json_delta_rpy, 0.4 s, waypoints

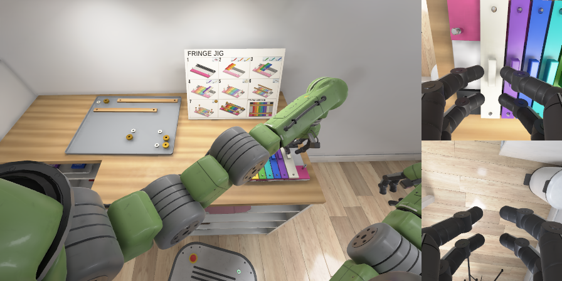R 423 -485 94, 0 0 -100, 91 42 0, 18, tips 18 -17 147, 18 17 146, -18 17 146, -18 -17 146. L 547 -190 78, -1 0 -100, -26 96 0, 17, tips 19 17 146, 18 -17 147, -18 -16 146, -18 16 146. Base. Camera 105 15 639, 58 14 -81, 24 -97 0

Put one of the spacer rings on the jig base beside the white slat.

{"right": {"position": {"x": 0.1, "y": 0.1, "z": 0.0}, "index": {"index_x": 0.0, "index_y": 0.3, "index_z": 0.1}, "middle": {"middle_x": 0.0, "middle_y": 0.3, "middle_z": 0.1}, "ring": {"ring_x": 0.0, "ring_y": -0.3, "ring_z": 0.1}}, "left": {"position": {"x": -0.4, "y": 0.4, "z": 5.6}, "rotation": {"roll": 0.1, "pitch": 0.2, "yaw": 0.0}, "grip": 0.15, "thumb": {"thumb_x": 0.0, "thumb_y": 1.0, "thumb_z": 0.0}, "index": {"index_x": 0.0, "index_y": -0.4, "index_z": 0.0}, "middle": {"middle_x": 0.0, "middle_y": -1.4, "middle_z": 0.0}, "ring": {"ring_x": 0.0, "ring_y": 1.8, "ring_z": 0.0}}, "base": {"forward": -0.2, "left": 0.0, "turn_left": 0.0}}
